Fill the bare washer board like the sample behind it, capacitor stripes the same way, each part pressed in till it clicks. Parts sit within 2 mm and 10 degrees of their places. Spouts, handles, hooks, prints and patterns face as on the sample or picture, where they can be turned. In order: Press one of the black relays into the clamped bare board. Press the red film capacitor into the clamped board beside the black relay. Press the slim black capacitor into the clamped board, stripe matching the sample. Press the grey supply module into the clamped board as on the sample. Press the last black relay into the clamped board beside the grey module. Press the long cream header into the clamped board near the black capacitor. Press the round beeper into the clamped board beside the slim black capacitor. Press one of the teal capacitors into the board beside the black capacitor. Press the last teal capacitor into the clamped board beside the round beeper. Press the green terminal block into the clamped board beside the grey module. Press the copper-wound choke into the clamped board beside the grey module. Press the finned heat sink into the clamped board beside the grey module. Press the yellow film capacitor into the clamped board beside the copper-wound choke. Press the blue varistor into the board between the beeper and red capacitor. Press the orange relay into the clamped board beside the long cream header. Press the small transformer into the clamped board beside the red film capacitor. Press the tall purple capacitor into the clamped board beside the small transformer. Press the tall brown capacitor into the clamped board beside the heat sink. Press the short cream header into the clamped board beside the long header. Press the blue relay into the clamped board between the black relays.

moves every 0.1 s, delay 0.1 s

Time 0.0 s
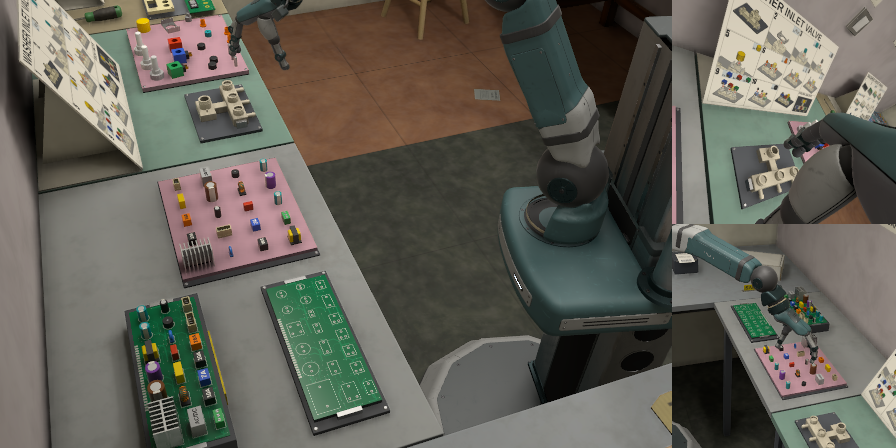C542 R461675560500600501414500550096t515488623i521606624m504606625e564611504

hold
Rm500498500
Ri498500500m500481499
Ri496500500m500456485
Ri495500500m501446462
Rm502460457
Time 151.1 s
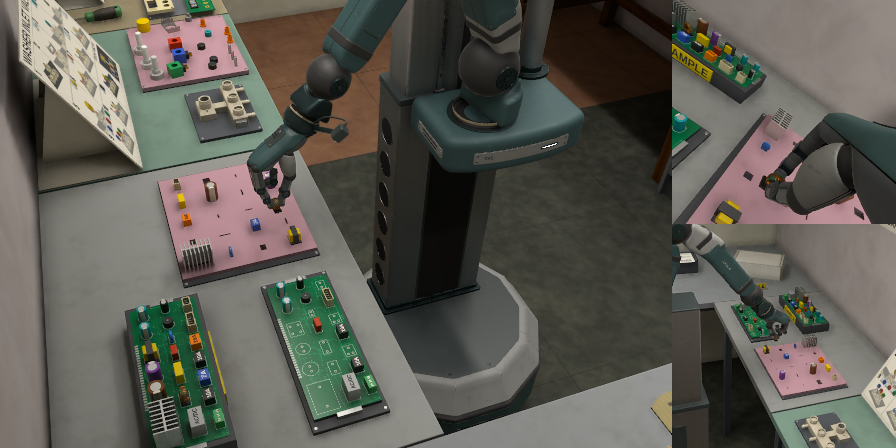C542 R473706487504599485404500471000t515539624i516555625m507544566e552592535

B565500499
B568500499
B569500499
B568500499
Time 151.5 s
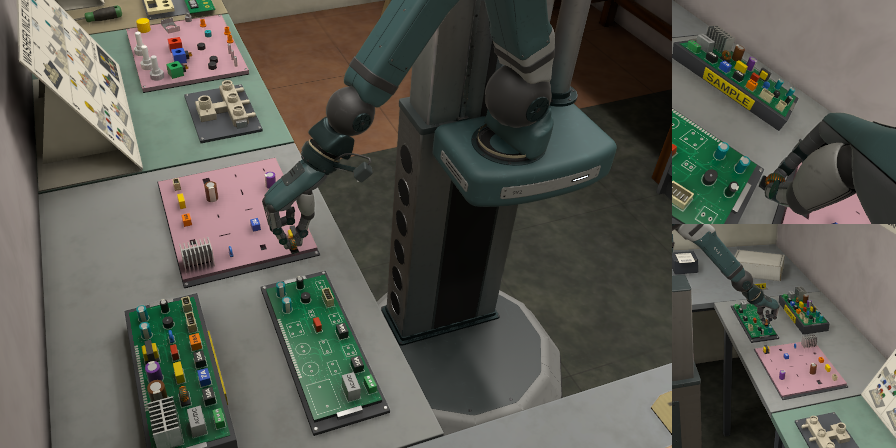C542 R481706460504599485404500472000t515539624i516555625m507544566e560592509

B566500500
B563500500
B558500499
B551500499
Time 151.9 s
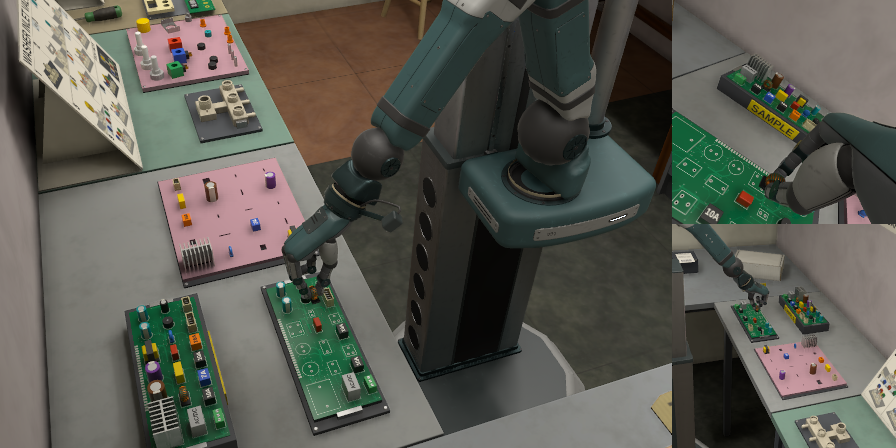C542 R492707430504599485404500472000t515539624i516555625m507544566e572592476

B543500499
B535500500
B526500500
B516500500
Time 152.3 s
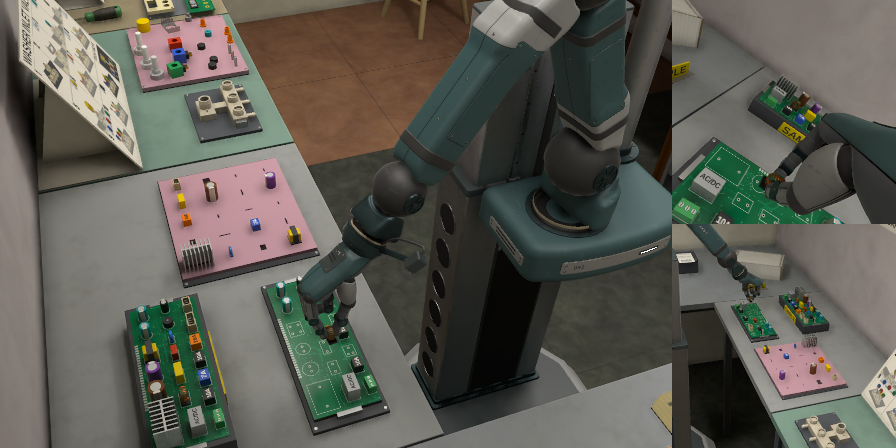C542 R497707413504599485404500472000t515539624i516555625m507544566e577592461

B507500500
hold
hold
hold
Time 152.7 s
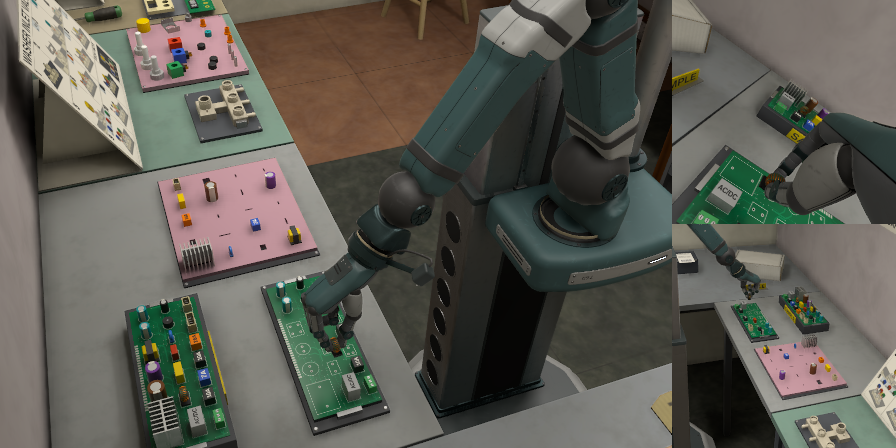C542 R498707411504599485404500472000t515539624i516555625m507544566e577592459

hold
R499506506500501501500
R498514512500501502500
R498524510500501502500
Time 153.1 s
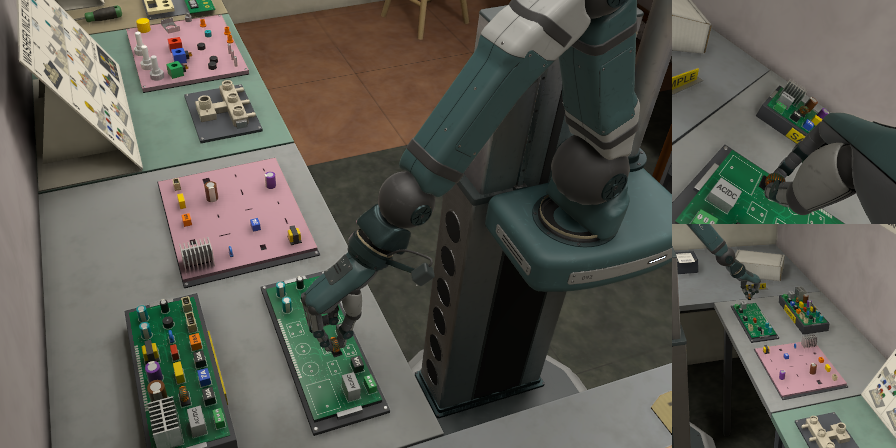C542 R498707412503599485404499473000t515539624i516555625m507544566e577592459

R499530506
R499525504
R500515502500500501500
R500508501
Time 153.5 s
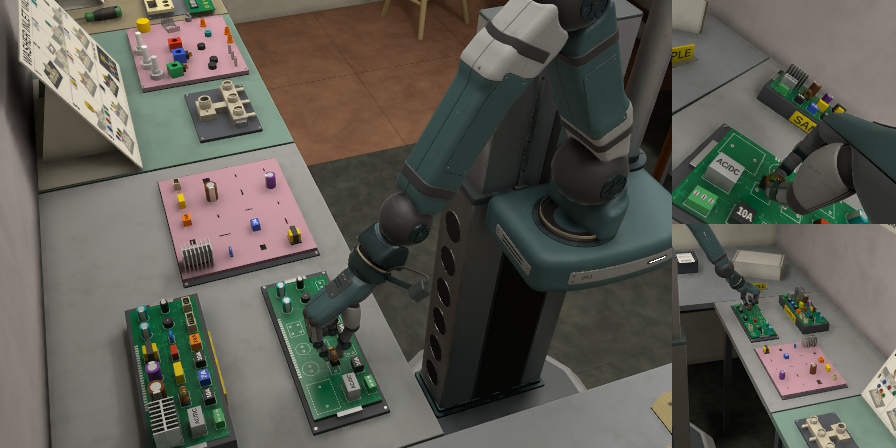C542 R497718415502599485404498474000t515539624i516555625m507544566e569595456

R500505500
R500503500
hold
R501501500499500501500
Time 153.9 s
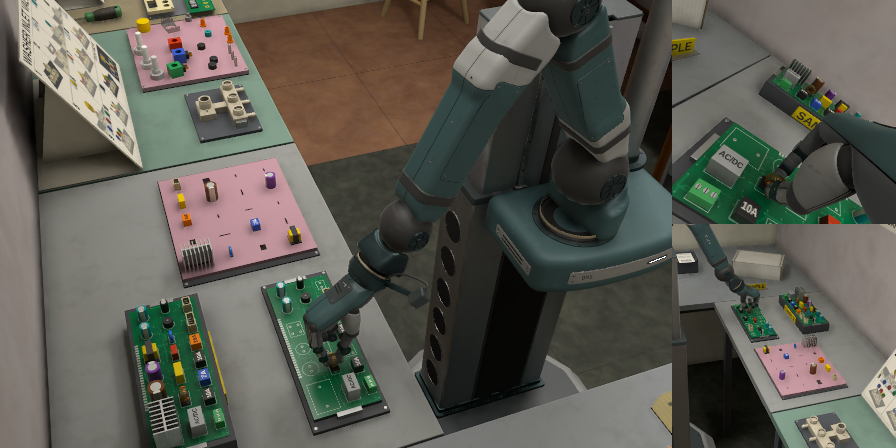C542 R497721415501599485404497473000t515539624i516555625m507544566e567596455

R501501499499500502500
R501501499499499503500
R501502499499499503500
hold
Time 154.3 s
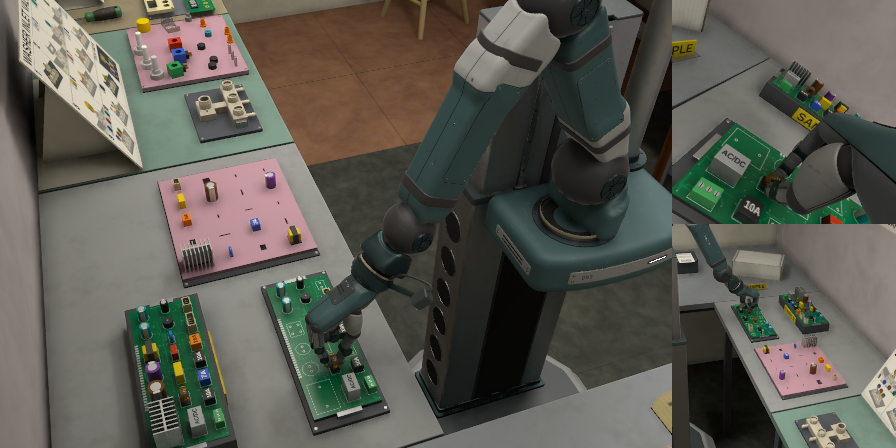C542 R498721414498599484404494473000t515539624i516555625m507544566e567597455

Ri501496498
Rt501506498i501494498
Rt501507498m500500498
Rt502511496i502490496
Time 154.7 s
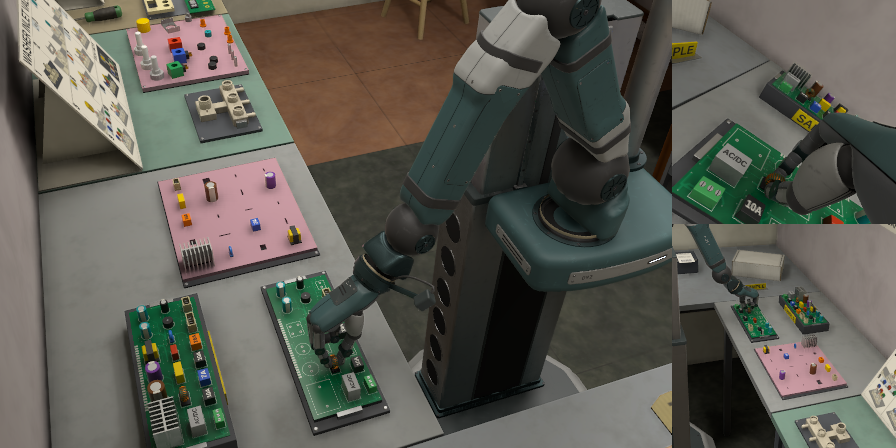C542 R498721414497599483404492473000t516539624i516555625m507544566e566597454

R500504500t502519492i503482491m500500499
R501507500t504528487i505473486
R501509500m500501499
R501511499t502526487i503474486
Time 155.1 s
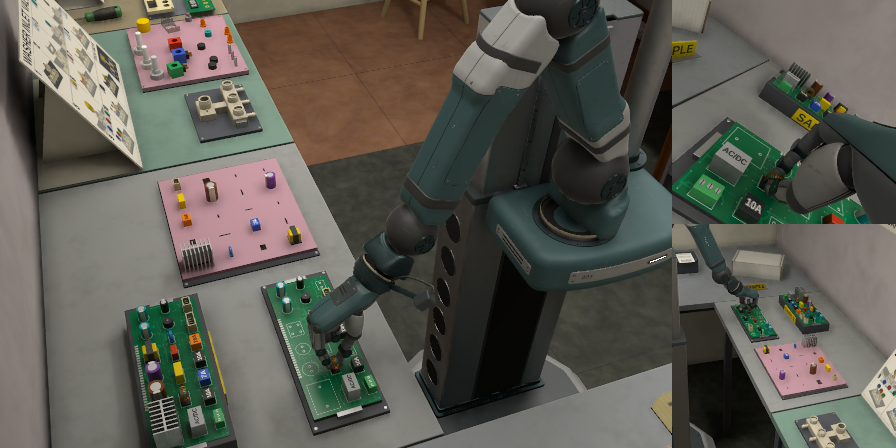C542 R498722415496598483404492473000t517541623i518553624m507544564e566597454

Rt503526487
hold
R500505500
R499499500
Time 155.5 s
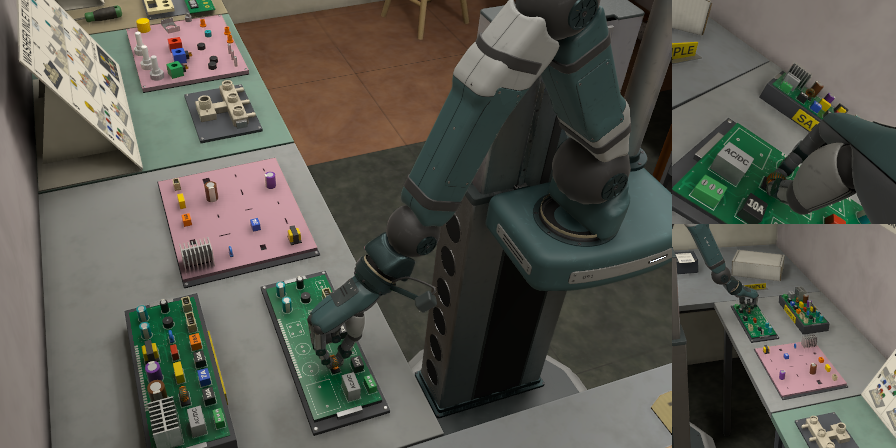C542 R498722414496598483404491473000t515542623i517553624m507545563e565597454

R499498500
Rt503524489i504477488m500500499
Rt504525488i505476487
Rt504527487i505474486
Rt502521491i503480491
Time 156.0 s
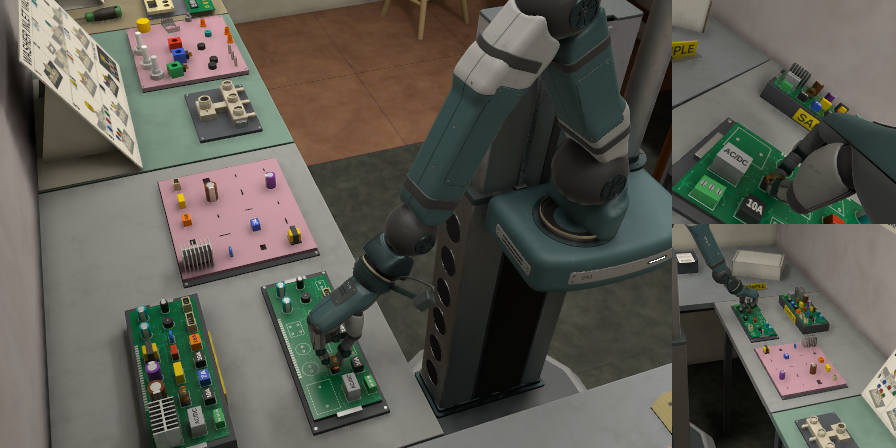C542 R498722414497599483404493473000t515541623i517553624m507545562e566597454

R500499500t501507498i501493498
Rt500499500i500501500
Rt500497500i500503500
R500499500t500497499i500504499
R501491500
R500480500
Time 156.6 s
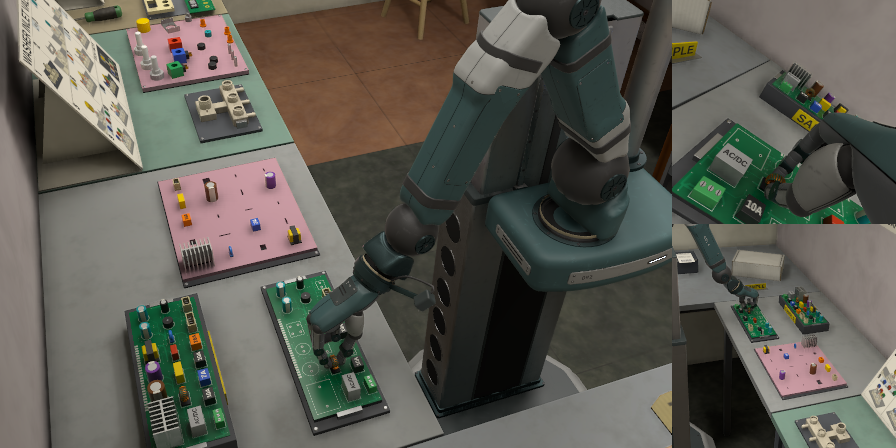C542 R498721414497599483404492473000t515538624i517557625m507545562e566597454

R499465502
R494455505501500500500t500491501i499508501m500500502
R479463517505501501500t500478501i499521501m500500504
R462477530508501501500t500474501i499524501m499499508
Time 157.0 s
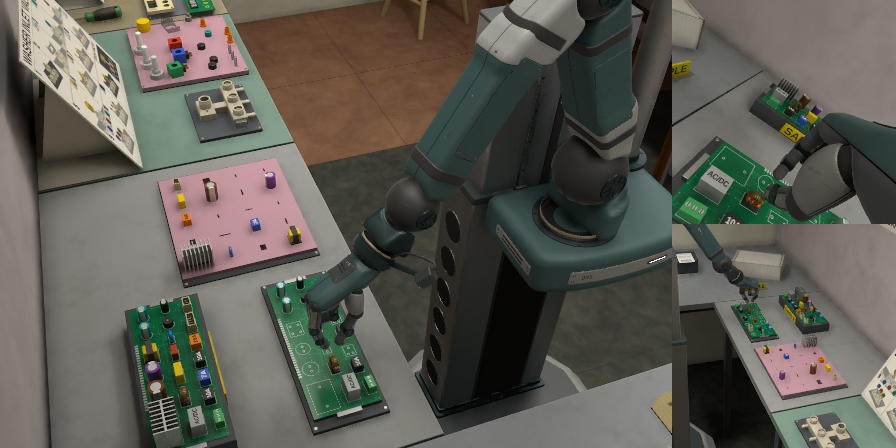C542 R497708415496599484404492473003t515535623i517560624m507545563e577592460

R452490537509502501500m499498508
R450497540509501502500m500499507
R450502542510500502500m500500504
R449504542510499501500
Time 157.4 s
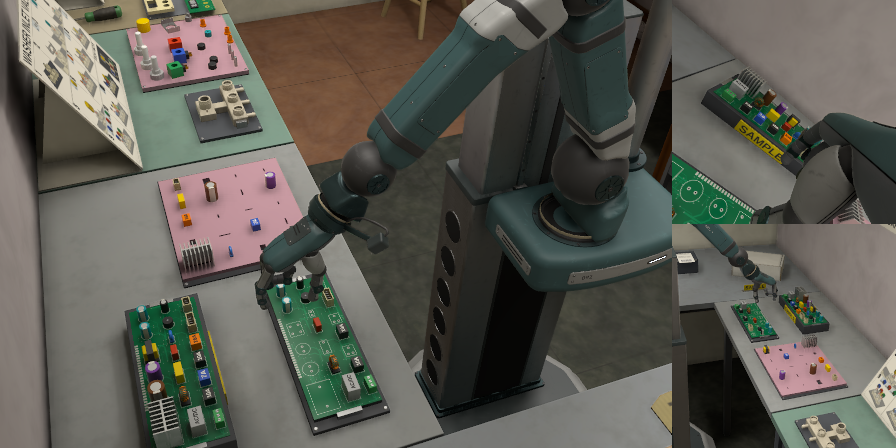C542 R478701429495600496404494474039t515510624i516584625m506543572e572593462

R449505542510499501500
R450505542509498501500
R453505540509498501500
R458505536508497500500
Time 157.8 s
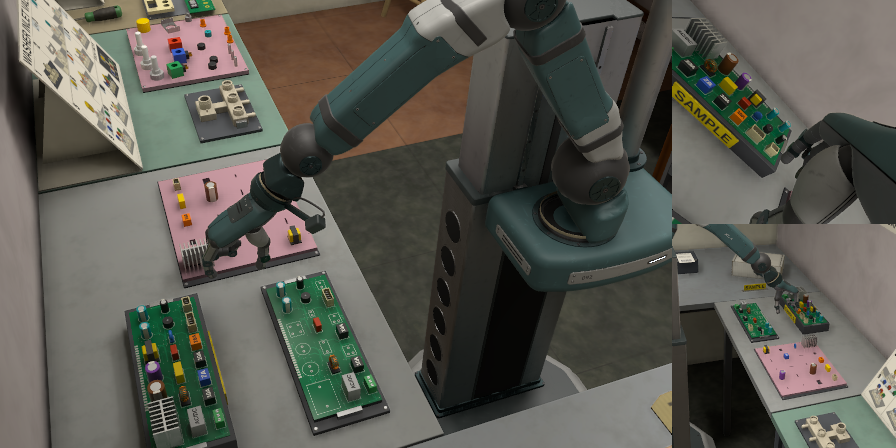C542 R457703447494599510404497471040t515509624i516584625m506544574e557600464

R468504528506497500500
R478503519504498501500
R489501510502499501500
hold
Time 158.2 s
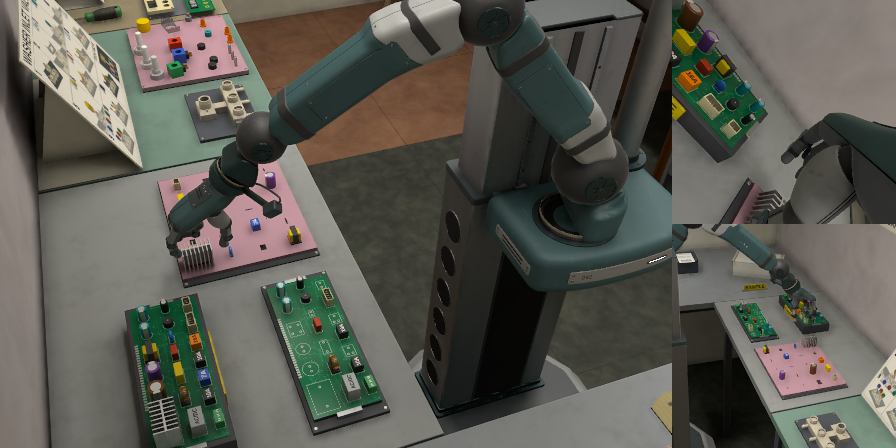C542 R442705459494598519405500468040t515509624i516584625m506544574e547606467

R500500501
hold
hold
hold
B496500500
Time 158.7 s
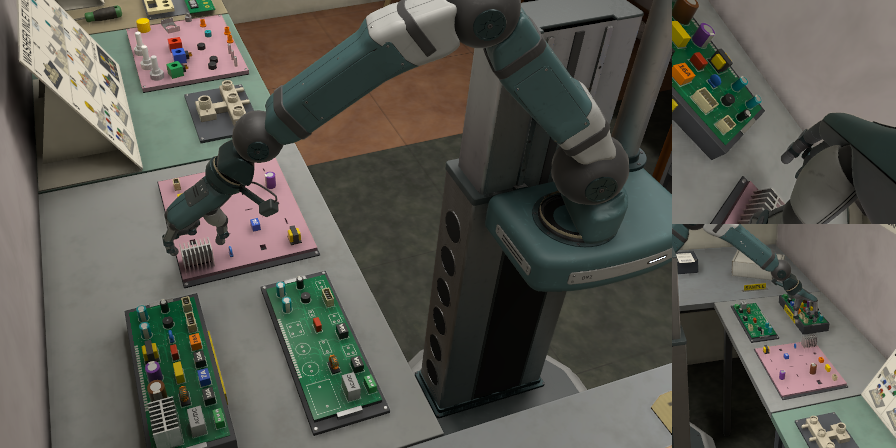C542 R441705460493598520405500468040t515509624i516584625m506544574e546607467

B485500500
B473500500
B469500500
B477500500
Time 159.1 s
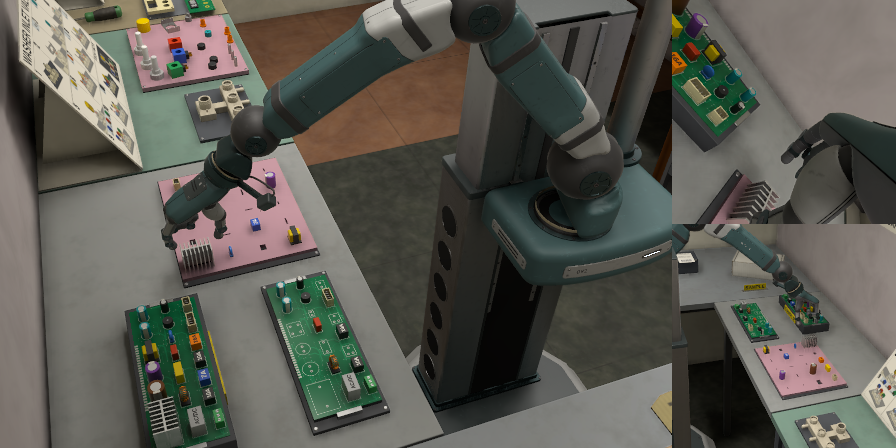C542 R439705467493598520405500468040t515509624i516584625m506544574e543607476

hold
hold
hold
hold
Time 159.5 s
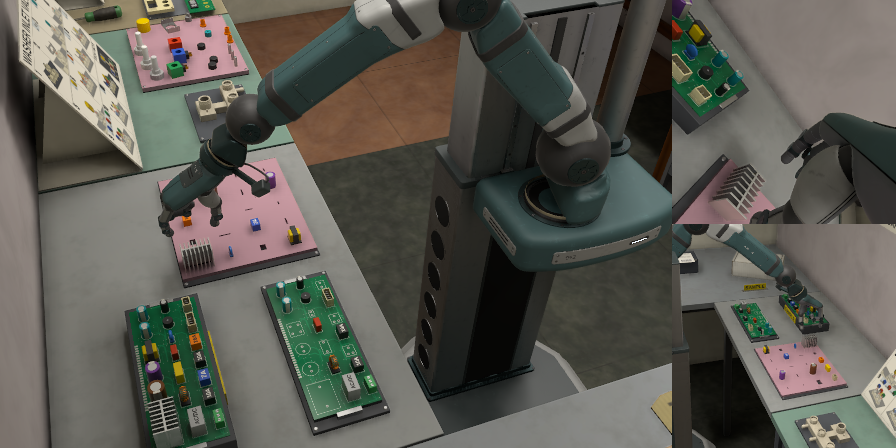C542 R438705471493598520405500468040t515509624i516584625m506544574e543607478

hold
hold
R500507500
R500514501
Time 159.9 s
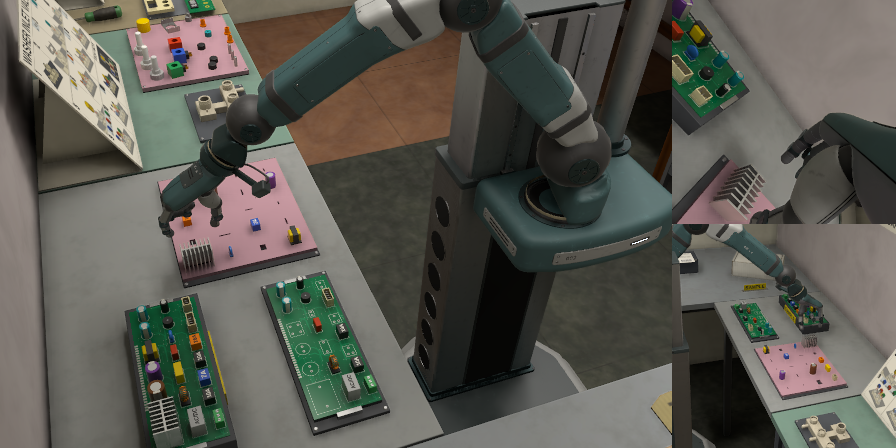C542 R438705471493598520405500468040t515509624i516584625m506544574e543607478

R500521500
R500524500
R500520500
R500514500t500506500i500495500
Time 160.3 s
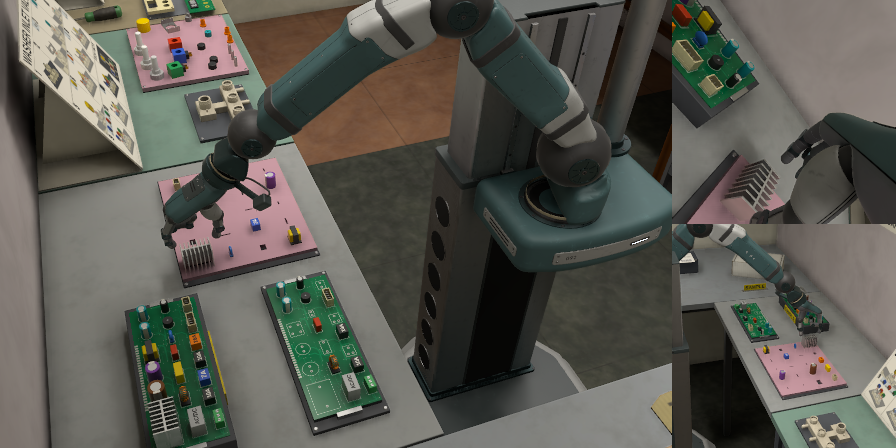C542 R438713471493598520405500468040t515509624i516584625m506544574e539609478

R501508500
R501505500t500505500i500495500
Rt500504500i499495500
R500500500t500503500i500499500
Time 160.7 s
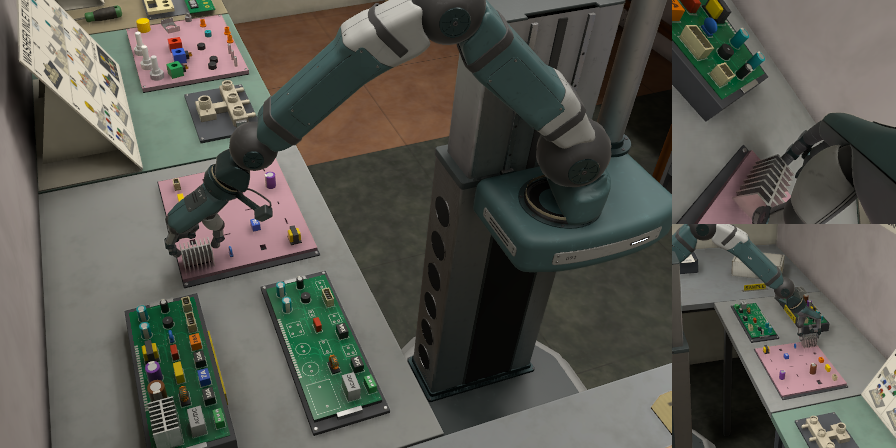C542 R438717471493598520405500468032t515514624i515579625m506544574e537611478

Rt500499500i500499500
Rt501504500i501495500m500500499
Rt501509499i501490499m500500497
Rt501512499i501488499
R500498500i501489498m500500497
R500490500t500513498i501487498m500500497
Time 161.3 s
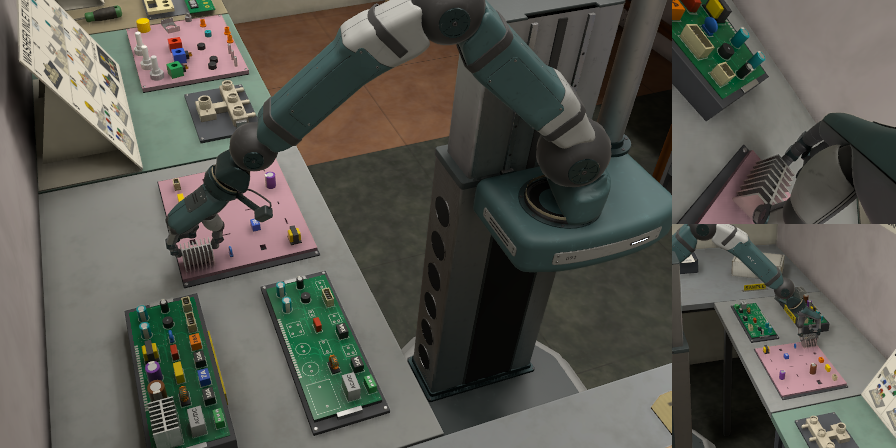C542 R438717471493598520405500468030t515515624i515577626m506544572e537611478

R501479499m500500497
R504465495500498500500i501488498m500500497
R509457487501496500500
R521466470502491500500m500500497
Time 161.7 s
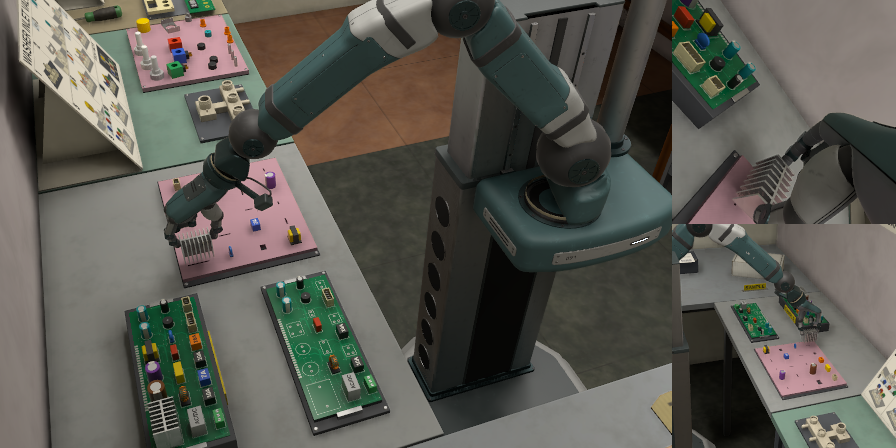C542 R439706469493598520406500466030t515516624i515577625m506544567e544605477

R531481454503486501500
R536492446504483501500m500500497
R538497444504483501500
R539500444504482501500
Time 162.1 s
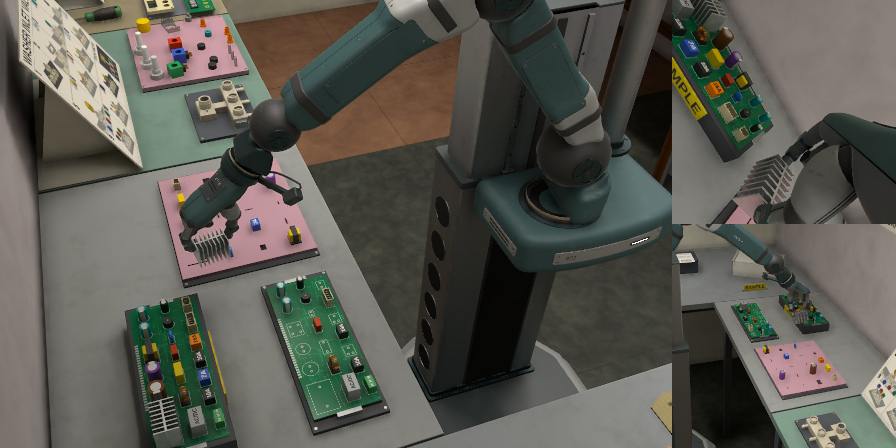C542 R450698453487597523413500450030t515516624i515577625m506544565e553600473

R539501443504481501500m500501499
R539502442504481501500
R539502442503481501500
R539503442503481502500
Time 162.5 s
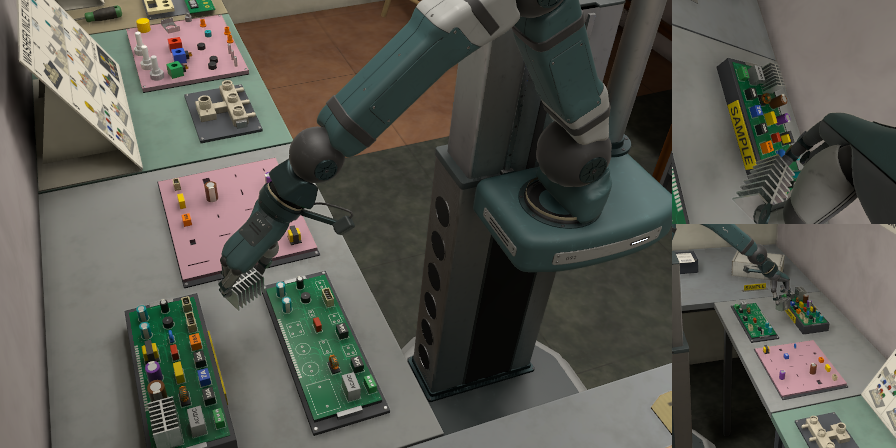C542 R466698431479595524430503428030t515516624i515577625m506545563e562597468

R540504442503481502500
R540504442503480502500
R540503442503480502500
R540503442503480502500
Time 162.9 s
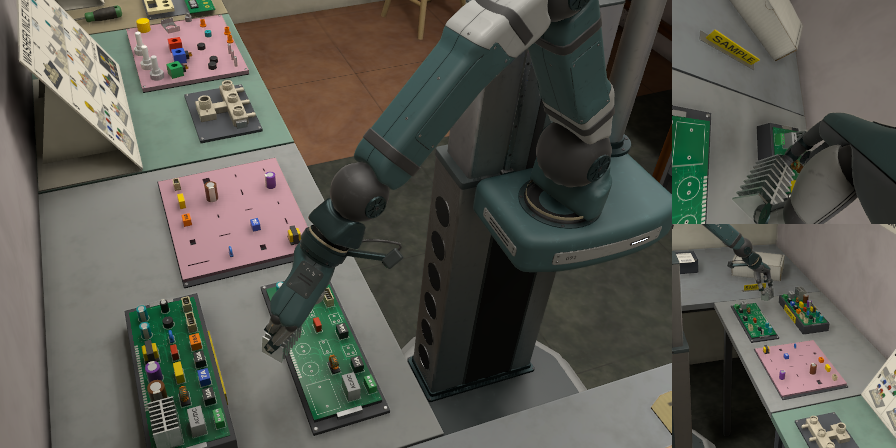C542 R484700404468592521457505410030t515516624i515577625m506545563e568596461

R540504442503480503500
R539504445502481503500
R536504450502484502500
R528502461501488502500
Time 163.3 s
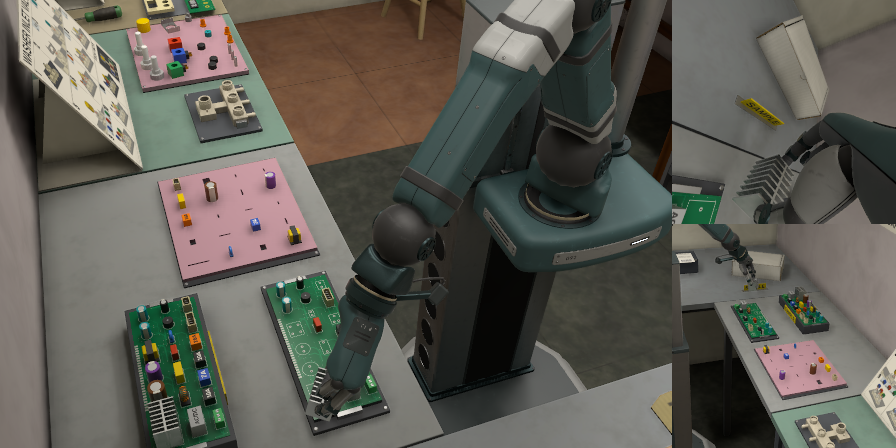C542 R499701382459590515483508402030t515516624i515577625m506545563e570597454

R519502473500492501500
R511501486500496501500
hold
R502500498
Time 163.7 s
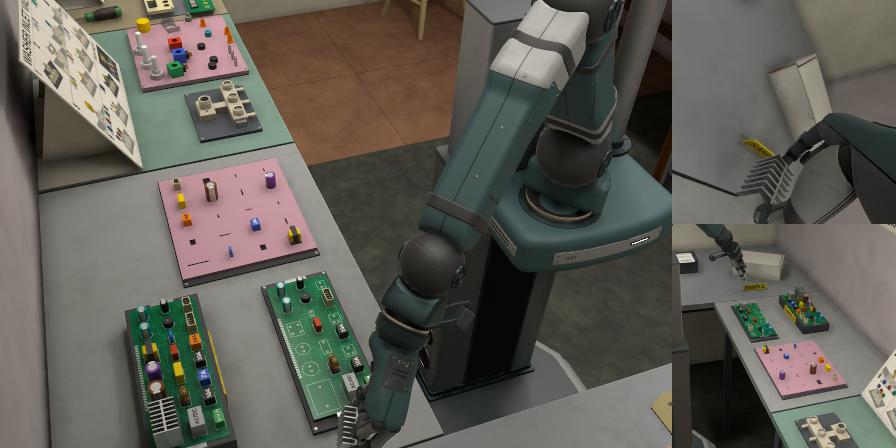C542 R505701372456589511493509401030t515516624i515577625m506545563e571598451

R501500499500500500500
hold
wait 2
R501500500
hold
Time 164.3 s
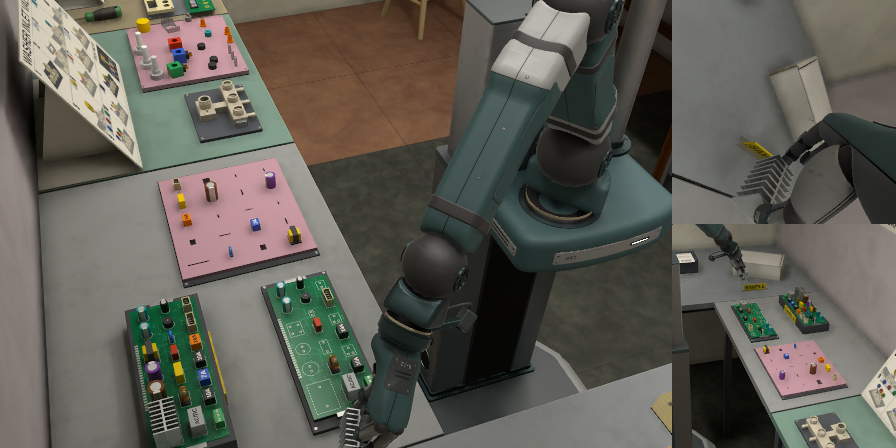C542 R506702372456589511493509401030t515516624i515577625m506545563e571598451

hold
hold
B498500500
B492500500
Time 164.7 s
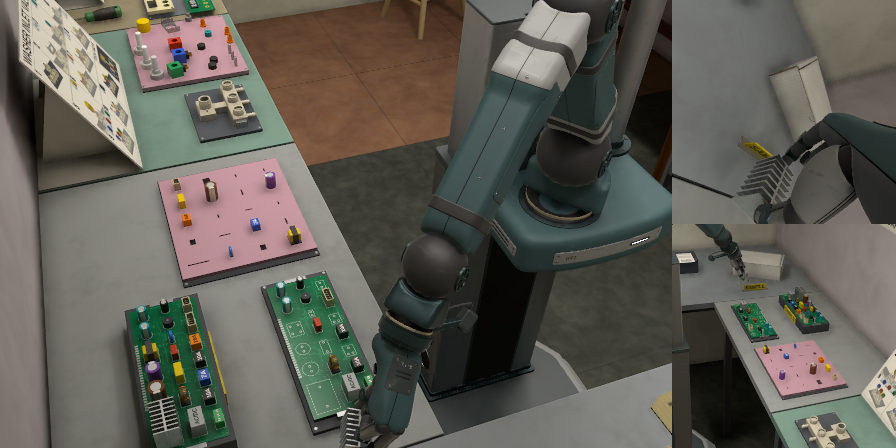C542 R506702372456589511493509401030t515516624i515577625m506545563e571598451

B484500500
Rt502513498 B475500500
B466500500
B458500500
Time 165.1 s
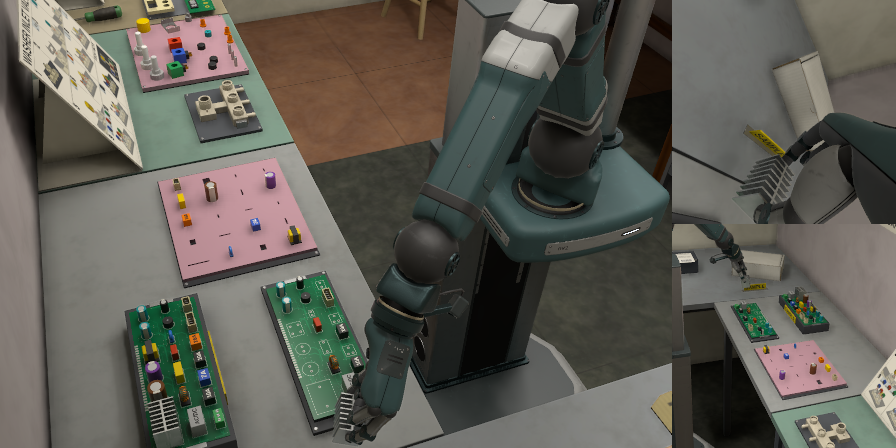C542 R503702379456589511493509401030t515516624i515577625m506545563e569598457

B451500499
B445500499
B441500500
B436500500
